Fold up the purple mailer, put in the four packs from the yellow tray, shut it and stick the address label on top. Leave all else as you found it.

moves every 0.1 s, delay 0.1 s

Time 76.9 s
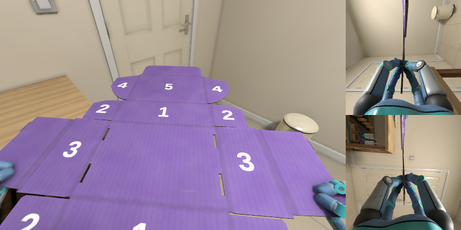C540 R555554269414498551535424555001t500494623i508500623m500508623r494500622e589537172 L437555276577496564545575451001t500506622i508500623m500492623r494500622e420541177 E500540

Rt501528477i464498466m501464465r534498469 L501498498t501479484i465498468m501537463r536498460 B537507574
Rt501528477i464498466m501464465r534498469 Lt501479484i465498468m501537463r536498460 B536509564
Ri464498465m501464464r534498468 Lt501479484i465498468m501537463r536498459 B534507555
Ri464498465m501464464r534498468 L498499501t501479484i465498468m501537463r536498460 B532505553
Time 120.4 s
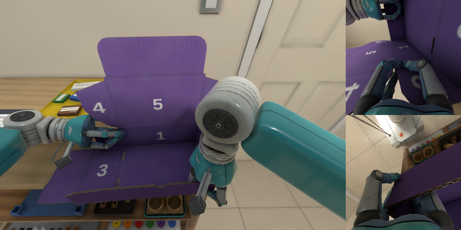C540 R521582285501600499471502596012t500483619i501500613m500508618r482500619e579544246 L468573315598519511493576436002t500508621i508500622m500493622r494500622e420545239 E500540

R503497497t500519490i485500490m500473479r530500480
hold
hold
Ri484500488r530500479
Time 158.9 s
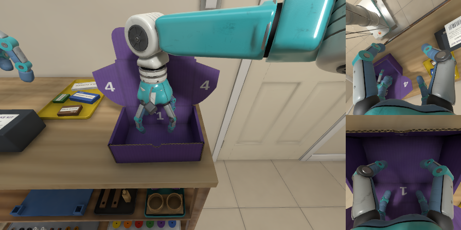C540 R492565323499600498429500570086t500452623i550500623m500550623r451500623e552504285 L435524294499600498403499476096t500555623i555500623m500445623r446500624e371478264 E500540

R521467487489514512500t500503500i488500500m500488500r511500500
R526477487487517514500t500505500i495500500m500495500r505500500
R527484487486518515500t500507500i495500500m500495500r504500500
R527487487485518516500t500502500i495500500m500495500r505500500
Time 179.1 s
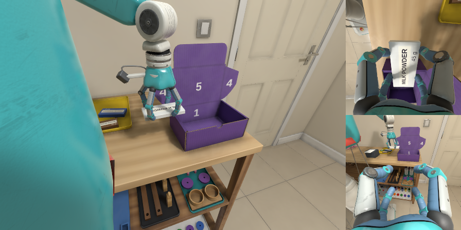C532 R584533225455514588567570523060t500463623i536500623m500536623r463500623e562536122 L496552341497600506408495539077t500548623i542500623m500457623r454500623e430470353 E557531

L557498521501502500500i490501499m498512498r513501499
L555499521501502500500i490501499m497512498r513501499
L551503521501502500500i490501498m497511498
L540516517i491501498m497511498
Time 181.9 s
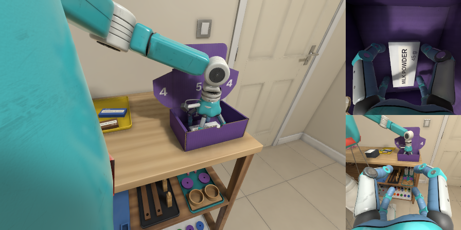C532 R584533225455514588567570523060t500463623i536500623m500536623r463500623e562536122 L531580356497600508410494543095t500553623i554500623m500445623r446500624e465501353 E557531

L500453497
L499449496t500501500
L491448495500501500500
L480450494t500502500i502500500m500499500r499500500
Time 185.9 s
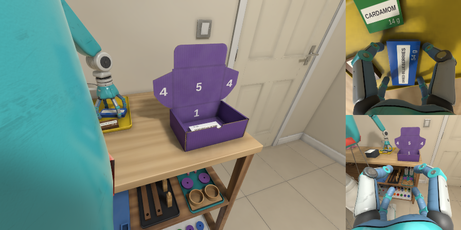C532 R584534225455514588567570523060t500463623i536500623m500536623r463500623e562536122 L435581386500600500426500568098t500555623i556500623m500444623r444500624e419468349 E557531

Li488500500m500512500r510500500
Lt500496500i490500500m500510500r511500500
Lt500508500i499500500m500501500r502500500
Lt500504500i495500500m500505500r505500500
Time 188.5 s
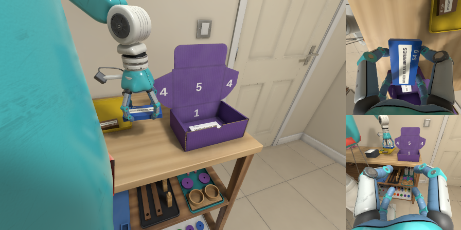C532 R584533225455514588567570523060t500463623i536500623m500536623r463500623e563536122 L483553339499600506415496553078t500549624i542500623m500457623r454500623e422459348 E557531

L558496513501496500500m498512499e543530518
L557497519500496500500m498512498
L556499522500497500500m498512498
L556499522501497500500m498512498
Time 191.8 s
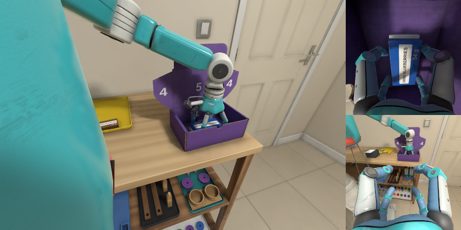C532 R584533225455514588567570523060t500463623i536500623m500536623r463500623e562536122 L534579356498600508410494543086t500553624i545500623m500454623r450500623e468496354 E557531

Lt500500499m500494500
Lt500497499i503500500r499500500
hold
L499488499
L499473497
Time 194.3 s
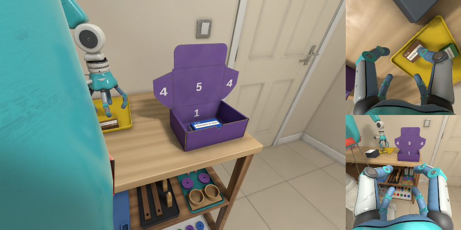C532 R584533225455514588567570523060t500463623i536500623m500536623r463500623e562536122 L445561359500600501406500466077t500545623i544500623m500455623r456500623e414445339 E557531

L486502509499495500500
L494500504
L499499500
hold
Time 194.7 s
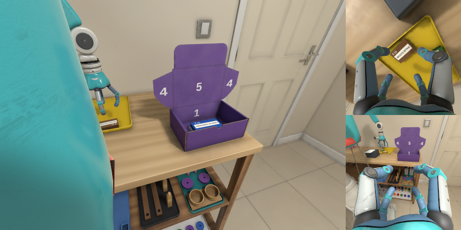C532 R584533225455514588567570523060t500463623i536500623m500536623r463500623e563536122 L438563363500600500409500458077t500545623i544500623m500455623r456500623e414445339 E557531

hold
hold
L499514502
L499529504
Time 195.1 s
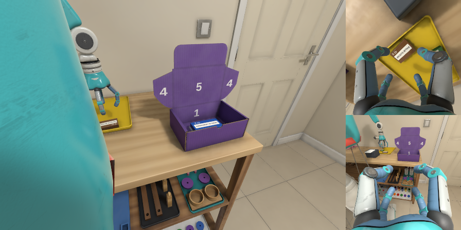C532 R584533225455514588567570523060t500463623i536500623m500536623r463500623e562536122 L438563363500600500409500458077t500545623i544500623m500455623r456500623e414445339 E557531

L499531504
L499526504
L499518503
L498512502
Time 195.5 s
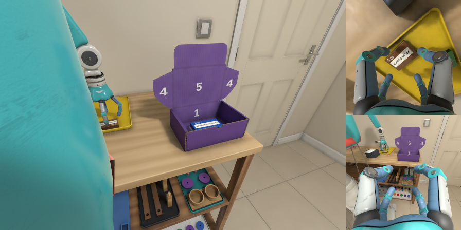C532 R584533224455514588567570523060t500463623i536500623m500536623r463500623e562536122 L438575365500600500409500459077t500545623i544500623m500455623r456500623e415456344 E557531

L498508503
L499505504
L499504504
L499504502
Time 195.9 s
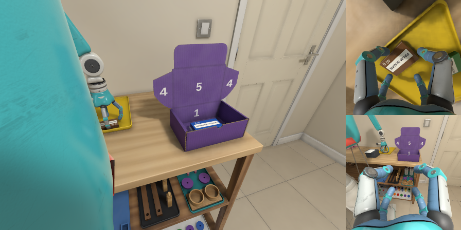C532 R584533225455514588567570523060t500463623i536500623m500536623r463500623e562536122 L437580366500600500409500458077t500545623i544500623m500455623r456500623e416460345 E557531

L499502501
hold
L500499500
Lt500496500i496500500m500504500r504500500
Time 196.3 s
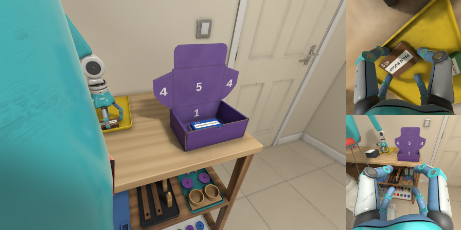C532 R584533225455514588567570523060t500463623i536500623m500536623r463500623e562536122 L437581367500600500409500459077t500545623i545500623m500455623r456500623e416461346 E557531

Lt500488500i488500500m500512500r512500500
Lt500488500
Lt500488500i488500500m500512500r512500500
Lt500501499i501500500m500499500r512500500
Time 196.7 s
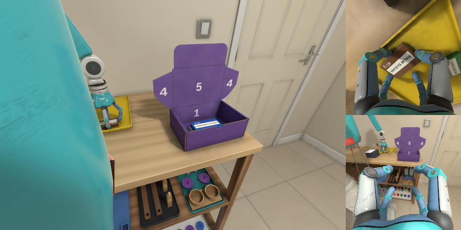C532 R584533225455514588567570523060t500463623i536500623m500536623r463500623e562536122 L437581367500600500409500459066t500539624i539500623m500460623r465500623e416461346 E557531

Lt500496498i495500499m500506499r503500499
Lt500492497i489500497m500512497r505500498
Lt500487497i484500496m500517496r507500496
Lt500488498r507500497
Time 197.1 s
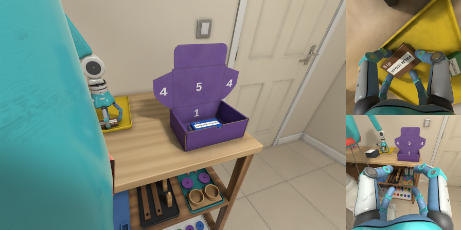C532 R584533225455514588567570523060t500463623i536500623m500536623r463500623e562536122 L437581367500600500409500459065t500539623i538500623m500460623r472500622e416461346 E557531

Li487500497
Lr502500500
Lr501500500
hold
L500496499
L500482499
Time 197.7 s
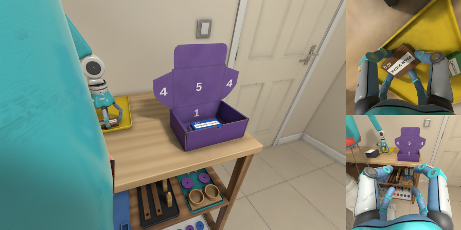C532 R584533225455514588567570523060t500463623i536500623m500536623r463500623e562536122 L437581367500600500409500459064t500538623i537500623m500460623r477500620e416461346 E557531

L502466499
L513459492
L526462484501501500500
L539471477
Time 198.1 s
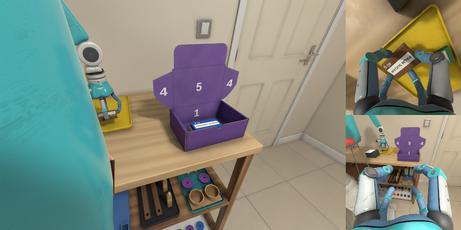C532 R584533225455514588567570523060t500463623i536500623m500536623r463500623e563536122 L440569366500600500409500459064t500538623i537500623m500460623r477500620e415452342 E557531

L548480472502502501500
L552484470502502501500
L553485470501502500500
L554485472501502500500
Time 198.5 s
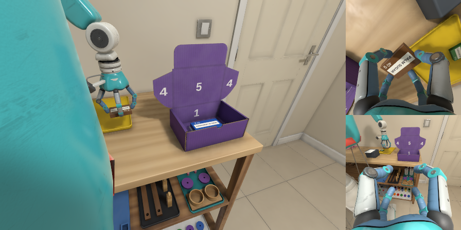C532 R584533225455514588567570523060t500463623i536500623m500536623r463500623e562536122 L460559354499600503408500461064t500538623i537500623m500460623r477500620e416449342 E557531

L555486476502501501500
L558489485502501501500e530536523
L560491494501501500500
L561493504501501500500
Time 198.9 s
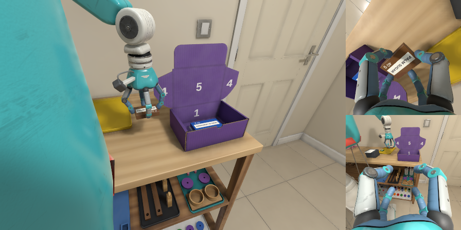C532 R584533225455514588567570523060t500463623i536500623m500536623r463500623e563536122 L484554345498600505407500463064t500538623i537500623m500460623r477500620e425462350 E557531

L560496512501501500500
L560498516501502500500
L558499517
L554504517501501500500
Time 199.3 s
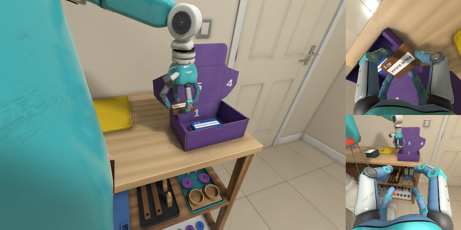C532 R584533225455514588567570523060t500463623i536500623m500536623r463500623e562536122 L512552349497600507406500466064t500538623i537500623m500460623r477500620e445477357 E557531

L547511516e545519498
L531524511e532519496
L515535507e519521495
L504538504e510521495
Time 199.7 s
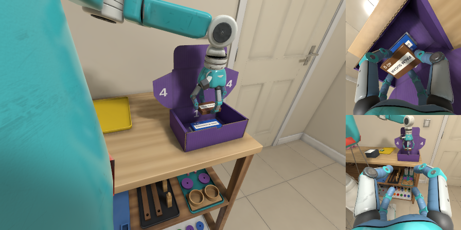C532 R584534224455514588567570523060t500463623i536500623m500536623r463500623e562536122 L532559356497600508406500466064t500538623i537500623m500460623r477500620e463486357 E557531

L500532503e506516496
L498525502i487499498m499516497r502499499
L498517501
L499509500
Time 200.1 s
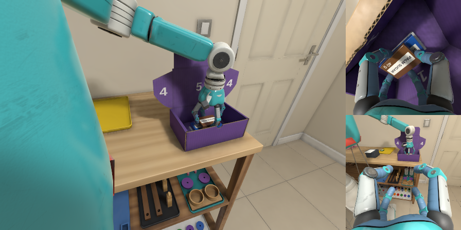C532 R584533225455514588567570523060t500463623i536500623m500536623r463500623e562536122 L533573357497600508406500466064t500538623i537500623m500460623r477500620e467493355 E557531

hold
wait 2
L500499500500500500500i489499498m499516497r503499499
hold
hold
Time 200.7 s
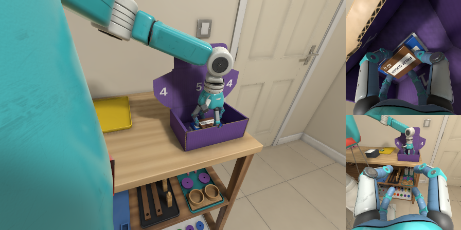C532 R584533225455514588567570523060t500463623i536500623m500536623r463500623e563536122 L533575357498600507406500466064t500538623i537500623m500460623r476500620e467495355 E557531

Li488499498m499516497r503499499
L500499500i488499498m499516497r503499499
Li488499498m499516497r503499499
Li488499498m499516497r503499499
Lt500489498i488499498m498516497r503499499
Lt500492499i492499499m499511498r502499499
Lt500498500i498500500m500503500r501500500
Lt500501500i501500500m500499500r499500500
Lt500502500i502500500m500498500r498500500
Lt500503500i503500500m500497500r496500500
Lt500504500i504500500m500496500r494500501
Lt500508500i507500500m500493500r482500502
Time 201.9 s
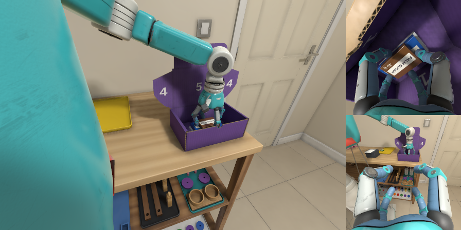C532 R584533225455514588567570523060t500463623i536500623m500536623r463500623e562536122 L533575357498600508406500467069t500541623i539500623m500458623r475500620e467495355 E557531

Lt500505500m500496500r482500503
Lt500502500m500498500r485500502
hold
L499495499r496500500
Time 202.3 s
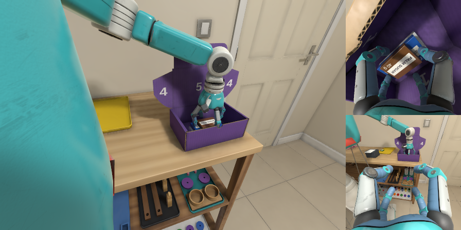C532 R584533225455514588567570523060t500463623i536500623m500536623r463500623e562536122 L533575357498600508406500466080t500547624i545500623m500453623r458500623e467495355 E557531

L499481498i501500500
L498465497501500501500m500501500r499500500
L494455495
L486454492500501500500i499500500r501500500
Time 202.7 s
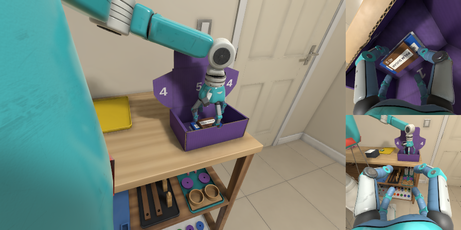C532 R584533225455514588567570523060t500463623i536500623m500536623r463500623e562536122 L533567357497600508406500467080t500546624i546500623m500453623r454500623e466491356 E557531

L467467487499501499500t500496499i493500499m500506499r506500499
L449483483t500496500i496500500m500504500r504500500
L439493481498500500500t500499500i498500500m500502500r502500500
L438497481498501500500t500495500i493500500m500507500r507500500
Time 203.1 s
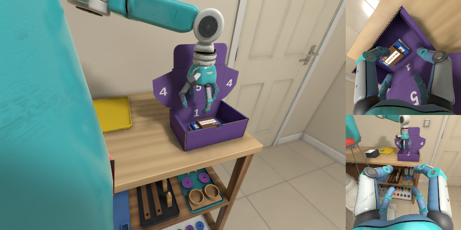C532 R584533225455514588567570523060t500463623i536500623m500536623r463500623e562536122 L519553352498600508405501467073t500544623i542500623m500457623r458500623e451480358 E557531

L437499483t500496500i497500500m500504500r503500500
L437500487498501500500i495500500m500505500r505500500
L437502497t500492498i490500498m500510498r510500498
L436503507498501500500t500498500i497500500m500503500r503500500
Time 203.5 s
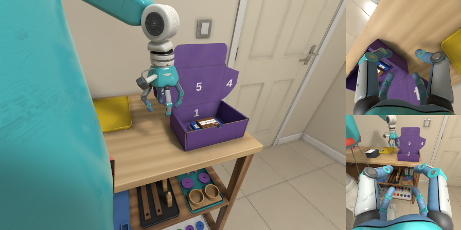C532 R584533225455514588567570523060t500463623i536500623m500536623r463500623e562536122 L492553344498600506405500469065t500540623i538500623m500461623r462500623e429467353 E557531

L439505517i501500500m500499500r499500500
L441506524499501500500m500496501
L442507528499501500500
L443507530499501500500
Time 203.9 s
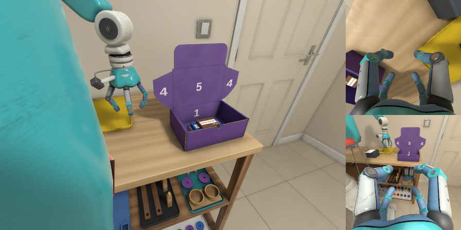C532 R584533225455514588567570523060t500463623i536500623m500536623r463500623e563536122 L464556351499600503405500470060t500537623i536500623m500464623r464500623e416449342 E557531

L443506530499501500500
L443506529499501500500e494495493
L445507529499501500500
L448506527499501499500
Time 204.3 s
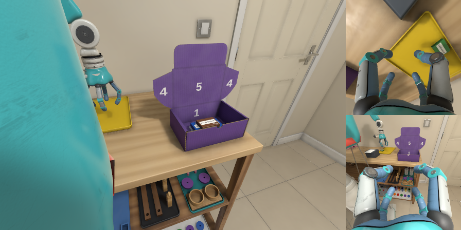C532 R584533225455514588567570523060t500463623i536500623m500536623r463500623e562536122 L439559363499600502405500470061t500538623i537500623m500463623r463500623e413442337 E557531

L454505523
L462504520499501500500
L470503516499502500500
L479502511
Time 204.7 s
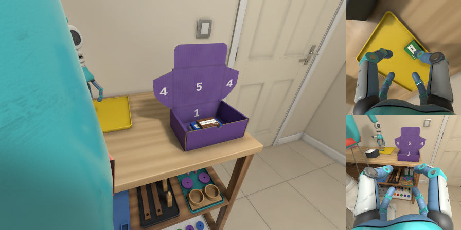C532 R584533225455514588567570523060t500463623i536500623m500536623r463500623e563536122 L418562374500600501404500471061t500538623i537500623m500463623r463500623e412445338 E557531

L489501505
L497500501500500500500
hold
hold
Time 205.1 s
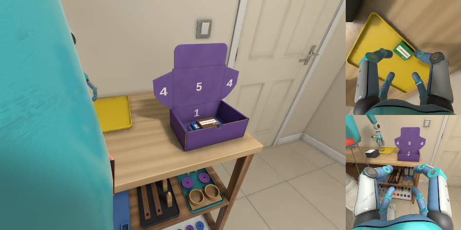C532 R584533225455514588567570523060t500463623i536500623m500536623r463500623e563536122 L413563377500600500404500472061t500538623i537500623m500463623r463500623e412447339 E557531

L501514500
L502529500500499500500
L503531501
L502526502
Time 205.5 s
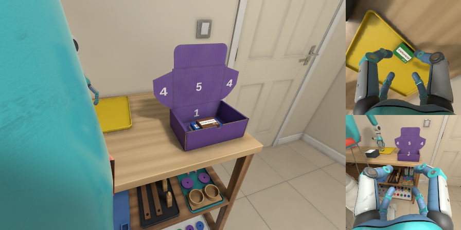C532 R584533225455514588567570523060t500463623i536500623m500536623r463500623e563536122 L413569377500600500404500472061t500538623i537500623m500463623r463500623e413452342 E557531

L502518500
L503511500
L504506501
L505503502
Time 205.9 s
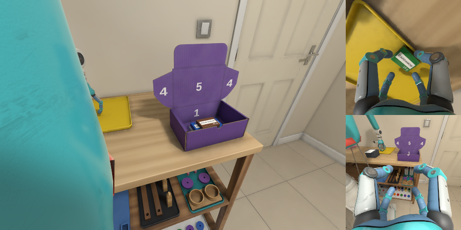C532 R584533225455514588567570523060t500463623i536500623m500536623r463500623e563536122 L414578378500600500404500471061t500538623i537500623m500463623r463500623e416460345 E557531

L506502502
L505502502
L504503502
L504504501
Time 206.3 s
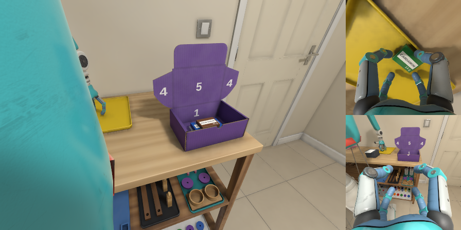C532 R584533225455514588567570523060t500463623i536500623m500536623r463500623e562536122 L416580379500600500404500471062t500538623i537500623m500463623r463500623e416461346 E557531

L502503500
hold
hold
L500499500t500496500i497500501m500504500r503500501
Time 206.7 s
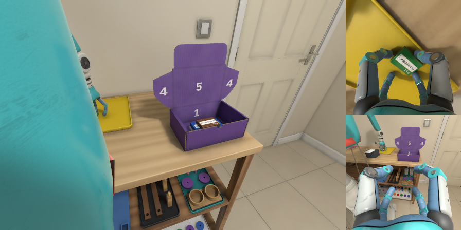C532 R584533225455514588567570523060t500463623i536500623m500536623r463500623e562536122 L418581379500600500404500471062t500538623i537500623m500463623r463500623e417463346 E557531

L500499500t500488500i489500501m500512500r511500501
Lt500488500i488500500m500512500
Lt500488500i487500500m500512500r513500500
Lt500498499i495500498m500502499r505500498
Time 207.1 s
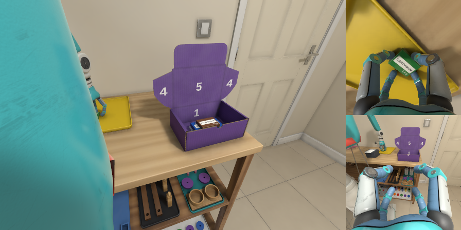C532 R584533225455514588567570523060t500463623i536500623m500536623r463500623e562536122 L418581379500600500404500471044t500530624i532500624m500472623r468500624e417463346 E557531

Lt500496497i490500496m500504497r510500495
Lt500493496i485500494m500507496r516500494
Lt500491496i484500494m500508496r516500494
Lm500506498
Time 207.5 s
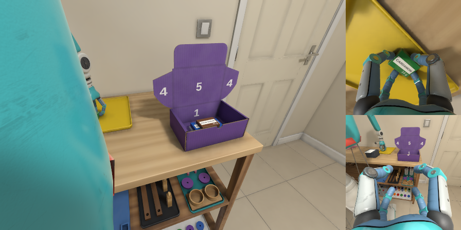C532 R584533225455514588567570523060t500463623i536500623m500536623r463500623e562536122 L418581379500600500404500471038t500529623i531500623m500477621r468500623e417463346 E557531

Li485500495
Lt500493498r515500496
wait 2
L500481500
L502463498500501500500
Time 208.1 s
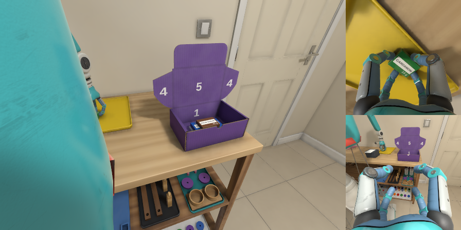C532 R584533225455514588567570523060t500463623i536500623m500536623r463500623e562536122 L418581379500600500404500471038t500528623i531500623m500477621r468500623e417463346 E557531

L515459489500506500500
L530464480500512501500
L542475473500518501500
L550485468500521501500
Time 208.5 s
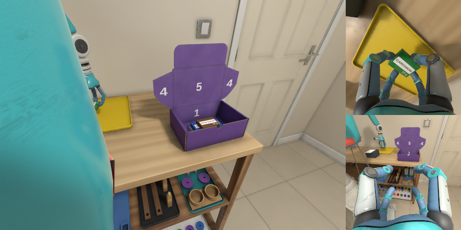C532 R584533225455514588567570523060t500463623i536500623m500536623r463500623e563536122 L425566375499600500402500480038t500528623i531500623m500477621r468500623e413449340 E557531

L553489466501522502500
L554489466501523502500
L554489466501523501500
L554489465501523501500
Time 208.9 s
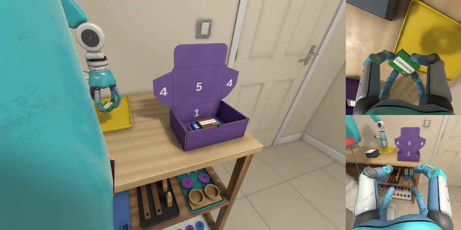C532 R584533225455514588567570523060t500463623i536500623m500536623r463500623e563536122 L448560360497600502401497514038t500528623i531500623m500477621r468500623e413446339 E557531

L554489465500523501500
L555489467500523501500
L558490473501523501500
L559491481501523501500e538532525
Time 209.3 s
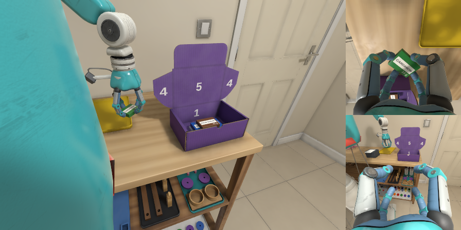C532 R584533225455514588567570523060t500463623i536500623m500536623r463500623e563536122 L472555345497600504412495548038t500528623i531500623m500477621r468500623e419454346 E557531

L561493493500522501500
L563494504500521501500
L562497513500521501500
L561498520501520501500
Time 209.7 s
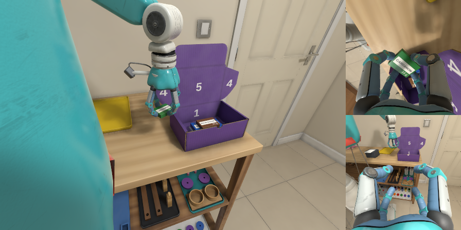C532 R584533224455514588567570523060t500463623i536500623m500536623r463500623e562536122 L499553341496600506433493574038t500528623i531500623m500477621r468500623e438468356 E557531

L559499522501519501500
L556502521500518501500e548515501
L543515518501514500500e540515498
L529528513501510500500
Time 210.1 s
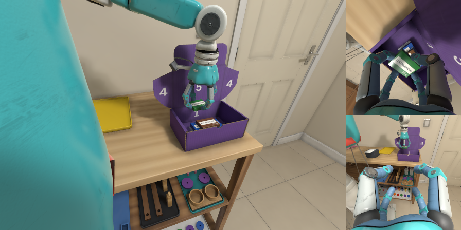C532 R584533225455514588567570523060t500463623i536500623m500536623r463500623e562536122 L526553351496600507458492591038t500528623i531500623m500477621r468500623e460477358 E557531

L513535508
L502534505
L498527502500501499500
L498519501
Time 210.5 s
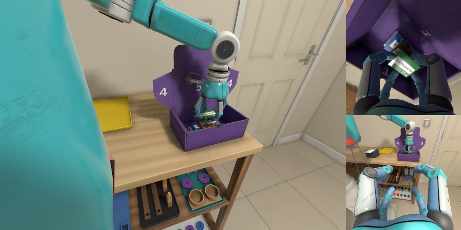C532 R584533224455514588567570523060t500463623i536500623m500536623r463500623e562536122 L534567355497600508467492594038t500528623i531500623m500477621r468500623e469486356 E557531

L499509500
L499503500
hold
Li486500496m499504499r515500495
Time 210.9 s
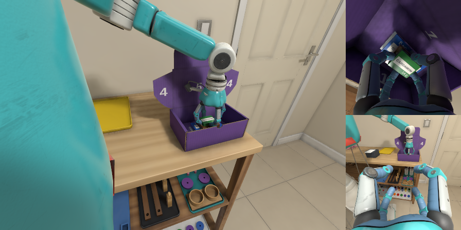C532 R584533225455514588567570523060t500463623i536500623m500536623r463500623e562536122 L534572356498600508468492594038t500529623i531500623m500477621r469500623e469489356 E557531

L500499500500500500500
hold
hold
hold
L500499500
